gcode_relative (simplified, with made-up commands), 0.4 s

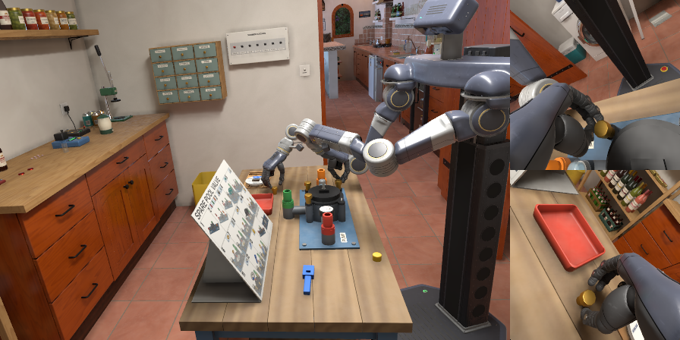R 556 -378 40, 1 0 -100, 98 18 0, 35, tips 15 22 124, 24 71 125, 6 72 126, -10 40 66, -22 39 59. L 364 -145 109, -1 -1 -100, 100 2 -1, 0, tips 3 -48 116, 22 -59 125, 6 -56 123, -10 -42 56, -22 -41 51. Base. Camera 923 1073 659, -18 -92 -34, -97 23 -10

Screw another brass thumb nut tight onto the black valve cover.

T1 G91 G1 X0.5 Y-0.4 Z-11.2
T2 G91 G1 X0.5 Y-0.1 Z-0.3 A0.1 B0.2 C0.2 S0.0
T2 M100 (thumb) 6.7 -4.6 -0.7
T2 M100 (index) 0.1 -0.9 2.4
T2 M100 (middle) -0.7 4.8 -2.2
M100 (base) -0.4 0.0 0.0
